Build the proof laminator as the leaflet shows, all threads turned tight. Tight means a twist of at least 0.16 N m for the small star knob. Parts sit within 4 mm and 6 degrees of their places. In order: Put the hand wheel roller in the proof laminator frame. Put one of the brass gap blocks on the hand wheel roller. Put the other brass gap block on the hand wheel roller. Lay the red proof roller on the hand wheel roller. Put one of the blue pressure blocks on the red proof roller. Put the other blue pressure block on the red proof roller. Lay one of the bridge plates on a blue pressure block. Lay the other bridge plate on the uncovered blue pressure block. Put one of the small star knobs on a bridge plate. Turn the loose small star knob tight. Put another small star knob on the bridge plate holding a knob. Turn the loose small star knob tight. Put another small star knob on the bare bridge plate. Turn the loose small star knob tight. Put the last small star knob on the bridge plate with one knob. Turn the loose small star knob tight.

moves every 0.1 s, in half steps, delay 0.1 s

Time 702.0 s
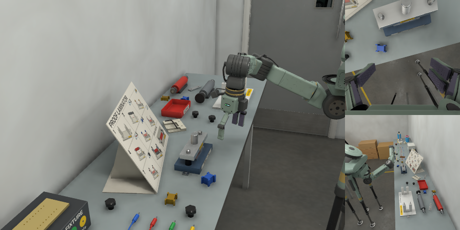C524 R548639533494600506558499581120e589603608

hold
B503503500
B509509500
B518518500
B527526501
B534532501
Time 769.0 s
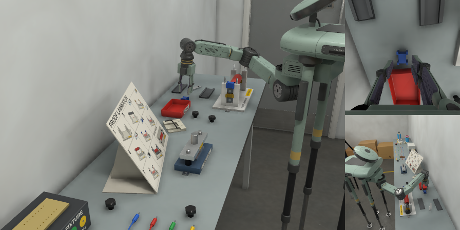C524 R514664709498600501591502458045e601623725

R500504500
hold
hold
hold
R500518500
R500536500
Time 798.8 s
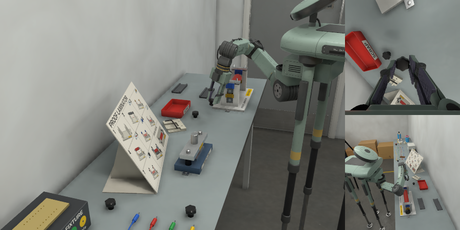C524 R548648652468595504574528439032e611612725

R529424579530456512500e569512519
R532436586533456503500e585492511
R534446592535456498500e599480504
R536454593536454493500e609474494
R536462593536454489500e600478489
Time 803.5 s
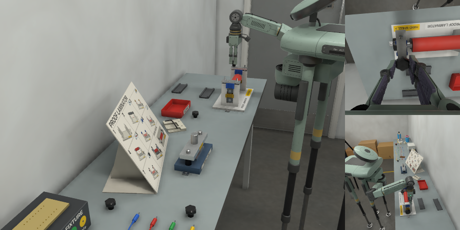C524 R587634749500600500440500420032e666602718

R499504498500618500500e502500499
R497504499500620500500e501506502
R497504499500620500500e500502500
R497504499500620500500e500500500
R497504499500618500500e501504502
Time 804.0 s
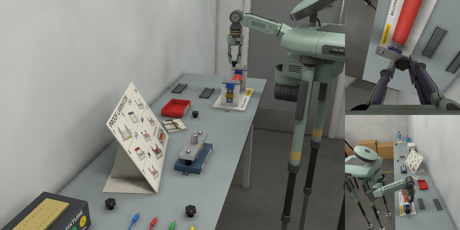C524 R587634749500600500402500518032e666602717

R497504499500620500500e500502500
R498504501500618500500e501504502
R498504501500618500500e501502502
R498504501500618500500e500500500
R498504501500614500500e498502501
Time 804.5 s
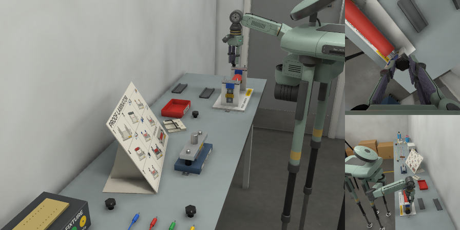C524 R587634749500600500473500596032e666602717

R498504501500570500500
hold
hold
hold
R500500500
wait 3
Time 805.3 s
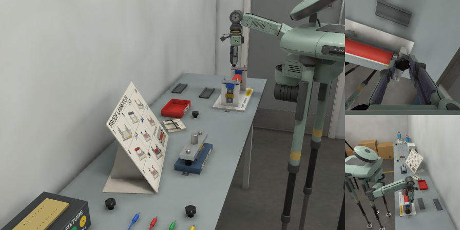C524 R587634749500600500503500600032e667602717

R498502501500450500510
R498504501500402500509e493536522
R498504501500382500500e495526515
R498504501500380500500e498512505
R500500500500380500500e499504503
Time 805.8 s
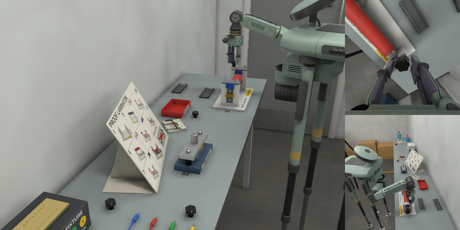C524 R587634749500600500430500572041e666607720

R500498500500380500500e499502503
R500500500500382500500e501494497
R500500500500382500500e500500500
R500500500500380500500e501496497
R500500500500382500500e499506503
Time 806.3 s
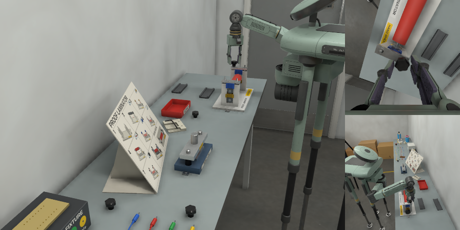C524 R587634749500600500405500469041e666607720

R500500500500380500500e500500500
R500500500500380500500e501496497
R500500500500380500500e501496497
R500500500500382500500e499504503
R500500500500384500500e498500501
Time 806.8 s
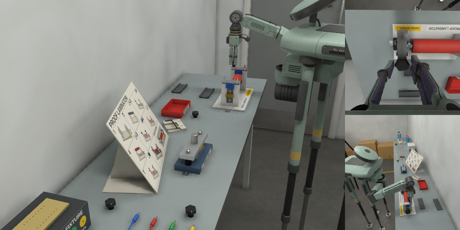C524 R587634749500600500488500401041e665607720

R500500500500382500500e501496497
R500500500500382500500e500502500
R500500500500380500500e500502500
R498500501501380502500e501504502
R500500500501380502500e503494497
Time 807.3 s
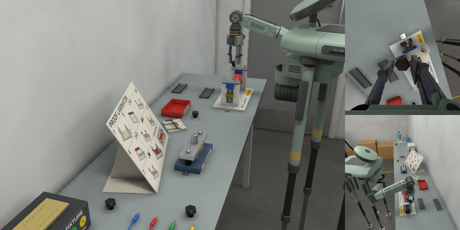C524 R587634749500600500584500446041e665607720

R500500500500382500500e499504503
R500500500500384500500e498500501
R500500500500380500500e500502500
R502500499500380500500e501496497
R500500500500382500500e498508505
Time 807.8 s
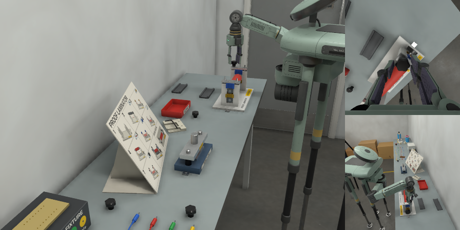C524 R587634749500600500586500551041e665607720

R500500500500396500483
R500502500500480500500e499506503
R501502502500568500500e506476487
R500498500500612500500e509460478
R500498500500622500500
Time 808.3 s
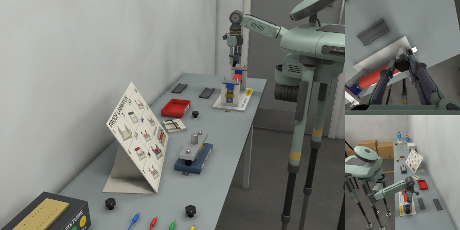C524 R587635749500600500588500548033e666605719

R500498500500620500500e504478488
R500498500500620500500e502490495
R499498498500620500500e500498500
R499498498500620500500e498498501
R499498498500618500500e497496499
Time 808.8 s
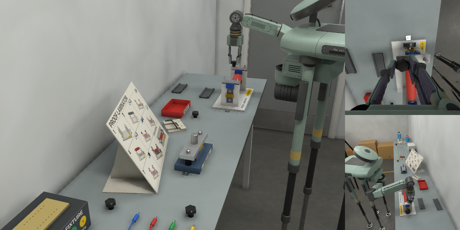C524 R587635749500600500580500441032e667602718

R497498499500618500500e496502501
R497498499500618500500e498500501
R497498499500620500500e498500501
R497498499500618500500e498498501
R498498501500620500500e498500501
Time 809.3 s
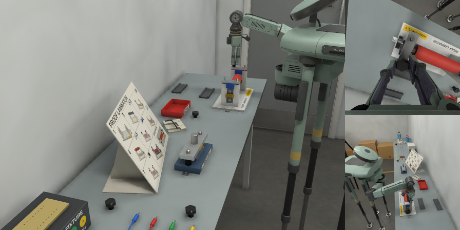C524 R587635749500600500492500400032e667602718

R498498501500618500500e498502501
R498498501500620500500e498500501
R498498501500618500500e499502503
R498498501500620500500e500498500
R498498501500622500500e498500501
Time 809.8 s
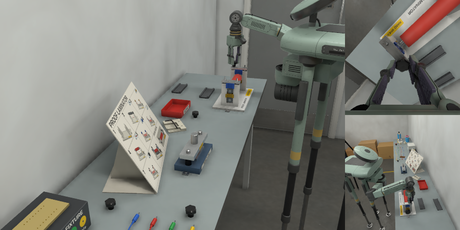C524 R587635749500600500404500474032e667603718

R498498501500618500500e498500501
R498498501500618500500e499498498
R498498501500620500500e498502501
R498498501500620500500e498500501
R498498501500618500500e498498501
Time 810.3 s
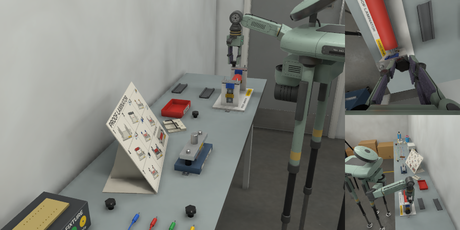C524 R587635749500600500435500576032e667603718

R498498501500618500500e498498501
R498498501500610500500e498500501
R500498500500570500500
Re497502503
R500498500500504500500
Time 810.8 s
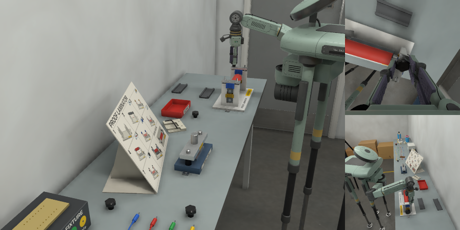C524 R587635749500600500504500600032e667603718

hold
R500498500500492500510
R500498500500450500509
R500498500500406500500e492530518
R501500502500386500500e496510506
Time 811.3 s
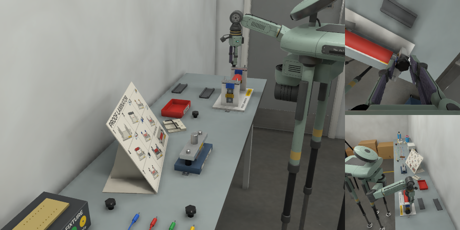C524 R587634749500600500468500595042e666607720

R501502502500382500500e497506503
R500500500502382499500e498500501
R500500500502382499500e499504503
R500500500500378500500e500498500
R500500500500380500500e498500501
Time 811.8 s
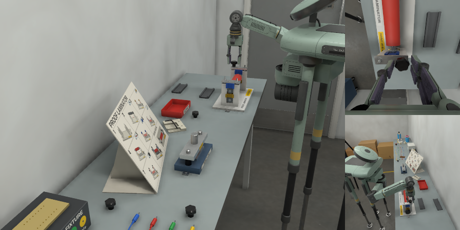C524 R587635749500600500401500513041e666607720

R500500500500382500500e499498498
R500500500500380500500e498502501
R500500500500382500500e498498501
R500500500500380500500e500496500
R500500500500382500500e500500500
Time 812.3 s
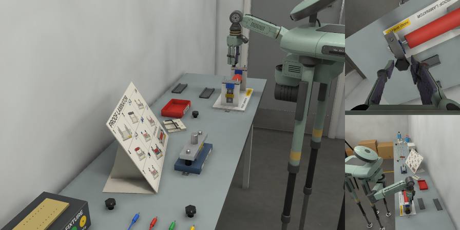C524 R587635749500600500446500416041e666607720

R500500500500382500500e500502500
R500500500500382500500e499504503
R500500500500382500500e501496497
R500500500500380500500e501506502
R500500500501382502500e502500499
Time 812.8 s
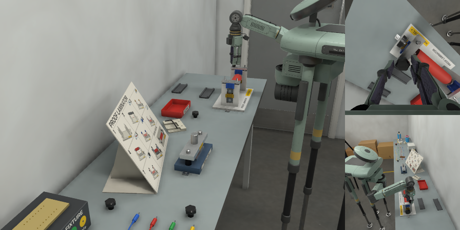C524 R587635749500600500552500415041e665608721

R498500501501382502500e502500499
R500500500500380500500e501494497
R500500500500382500500e501494497
R500500500500382500500e501496497
R500500500500382500500e500504500
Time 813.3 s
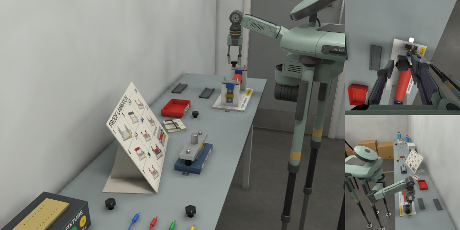C524 R587635749500600500600500509041e666607720

R500500500500380500500e499506503
R500500500500384500500e496514508
R500500500501398502483
R500500500500480500500e498510505
R500500500500570500500e506476487
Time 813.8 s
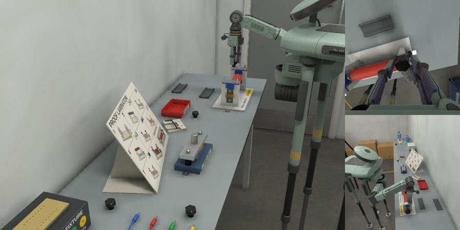C524 R587635749500600500562500579034e665610722

R499498498500612500500e511462479
R500500500500620500500e509458478
R500500500500622500500e505470483
R499500498500620500500e502488493
R499498498500616500500e498502501
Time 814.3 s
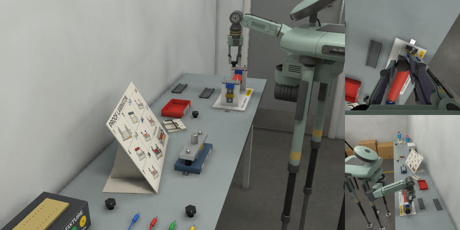C524 R587635749500600500598500481032e667602718

R499498498500618500500e498500501
R499498498500620500500e498500501
R497498499500620500500e498500501
R497498499498618501500e498498501
R497498499498616501500e499502503
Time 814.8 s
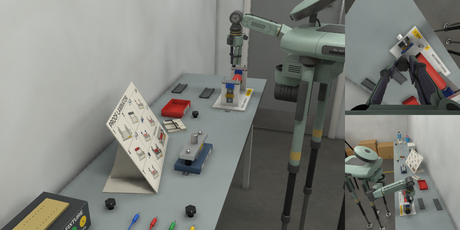C524 R587635749500600500537500407032e667603718

R497498499500620500500e498500501
R497498499500618500500e497504503
R496498499500620500500
R496500501501618502500e500500500
R496500501501618502500e501506502
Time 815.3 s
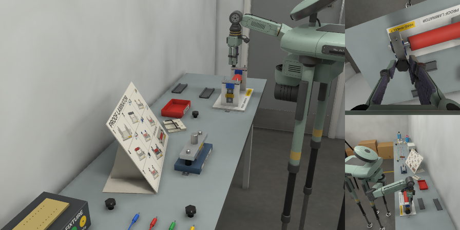C524 R587635749501600500424500435032e667602718

R496500501501618502500e500500500
R496500501501620502500e501504502
R496500501501618502500
R497498503500618500500e500500500
R499498503502618499500e499502503
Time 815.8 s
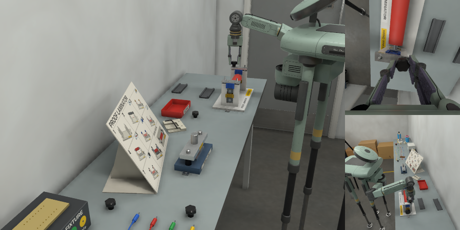C524 R587635748500600499408501540032e666602717

R499498503502618499500e500502500
R499498503502622499500e499498498
R499498503500622500500e501496497
R501498502500612500500e502498499
R501498502502568499500
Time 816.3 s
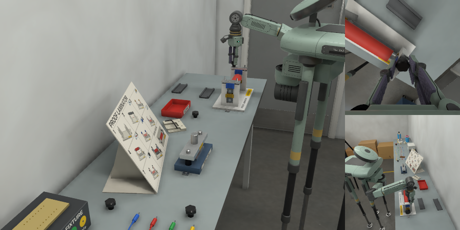C524 R587635749500600499493501600032e667602717

R501498502502526499500
hold
hold
R501498502500450500510
R501498502500400500509
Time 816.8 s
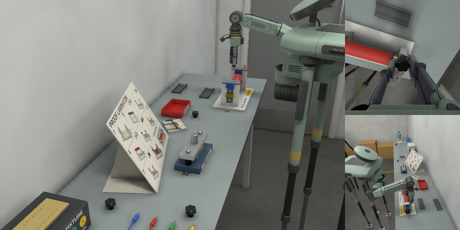C524 R587635749500600500490500599035e666604718

R500500500500382500500e495526515
R499502498502380499500e498510505
R500500500502380499500e500502500
R500500500500380500500e500502500
R500500500500382500500e501494497
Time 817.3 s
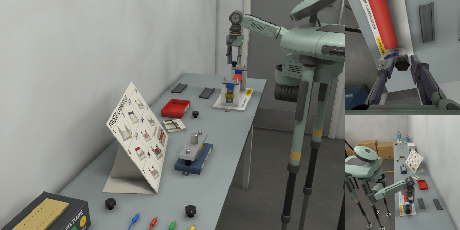C524 R587635749500600500406500534041e666607720

R500500500500384500500e502500499
R500500500500378500500e500500500
R500500500500378500500e499504503
R500500500500382500500e499496498
R500500500500382500500e499504503
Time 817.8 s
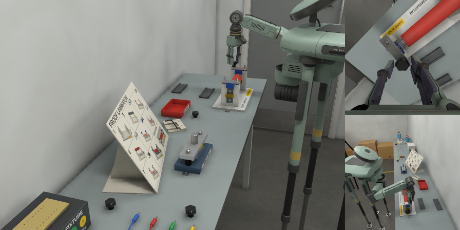C524 R587635749500600500428500430041e666607720

R500500500500382500500e500500500
R500500500500380500500e500498500
R500500500500380500500e499496498
R500500500500378500500e498502501
R500500500500382500500e500502500
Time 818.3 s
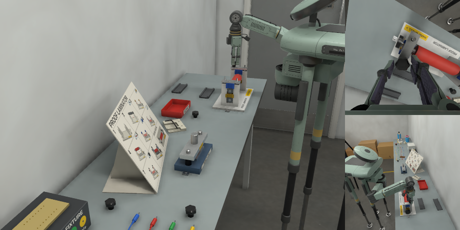C524 R587635749500600500532500405041e666607720

R500500500500382500500e501496497
R500500500500380500500e500500500
R500500500500380500500e500500500
R498500501501382502500e501504502
R500500500501380502500e503496497
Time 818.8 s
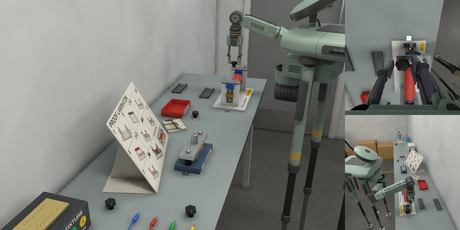C524 R587635749500600500599500487041e666608720

R500500500500382500500e499504503
R500500500500382500500e500498500
R500500500500380500500e499506503
R500500500500396500483
R500500500500482500500e499504503
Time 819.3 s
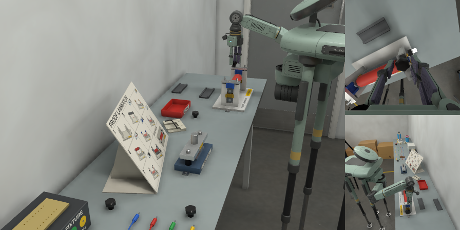C524 R587635749500600500559500581041e665610722

R500500500500568500500e508474486
R502500499500610500500e509458478
R499500498500620500500
R499500498500620500500e503484490
R499500498500620500500e501494497
